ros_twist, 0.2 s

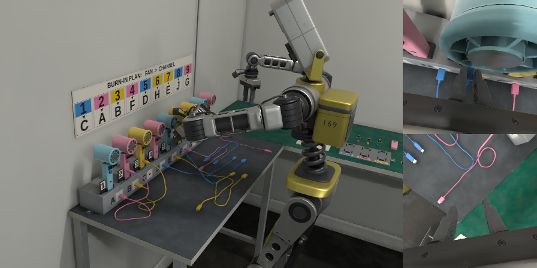R 404 -359 234, 0 1 -100, 83 -55 -1, 42. L 558 84 121, 60 2 -80, 3 -100 0, 11. Base. Camera -253 1376 808, 43 -82 -39, -87 -49 6

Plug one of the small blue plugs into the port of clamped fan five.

right_twist: {linear: {x: 0.000, y: 0.000, z: 0.000}, angular: {x: 0.00, y: 0.00, z: 0.00}}
right_gripper: {position: 0.042}
left_twist: {linear: {x: 0.017, y: 0.003, z: 0.001}, angular: {x: 0.00, y: 0.00, z: 0.00}}
left_gripper: {position: 0.000}
cmd_vel: {linear: {x: 0.000, y: 0.000}, angular: {z: 0.00}}
